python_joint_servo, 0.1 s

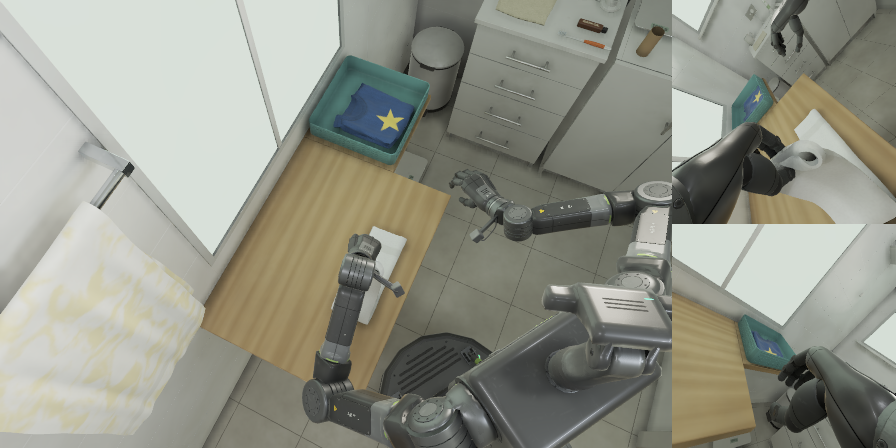R joints 47 60 -80 121 -11 -60 90, 475 -226 149, 47 1 -88, 88 1 47, 32, tips 15 23 124, 21 70 125, 4 70 125, -13 70 122, -27 73 109. L joints 32 28 -31 118 42 -91 -13, 430 121 190, 13 18 -98, -55 83 8, 2, tips 17 -39 124, 23 -56 125, 5 -56 124, -13 -52 122, -28 -54 109. Torso joints 389. Base. Camera 87 341 1405, 36 -16 -92, -51 -86 -4
right.servo_j([0.816, 1.050, -1.402, 2.120, -0.199, -1.043, 1.577])
right.gripper.move(0.032)
right.move_thumb(0.015, 0.023, 0.124)
right.move_index(0.021, 0.070, 0.125)
right.move_middle(0.004, 0.070, 0.125)
right.move_ring(-0.013, 0.070, 0.122)
right.move_little(-0.027, 0.073, 0.109)
left.servo_j([0.556, 0.482, -0.542, 2.063, 0.740, -1.588, -0.231])
left.gripper.move(0.002)
left.move_thumb(0.017, -0.039, 0.124)
left.move_index(0.023, -0.056, 0.125)
left.move_middle(0.005, -0.056, 0.124)
left.move_ring(-0.013, -0.052, 0.122)
left.move_little(-0.028, -0.054, 0.109)
torso.move(0.389)
base.move(0.000, 0.000, 0.000)

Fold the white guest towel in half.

right.servo_j([0.816, 1.050, -1.402, 2.120, -0.199, -1.042, 1.578])
right.move_little(-0.027, 0.072, 0.109)
left.servo_j([0.597, 0.434, -0.604, 1.995, 0.691, -1.608, -0.227])
left.gripper.move(0.000)
left.move_thumb(0.016, -0.055, 0.119)
left.move_index(0.020, -0.048, 0.123)
left.move_middle(0.004, -0.053, 0.124)
left.move_little(-0.028, -0.053, 0.109)
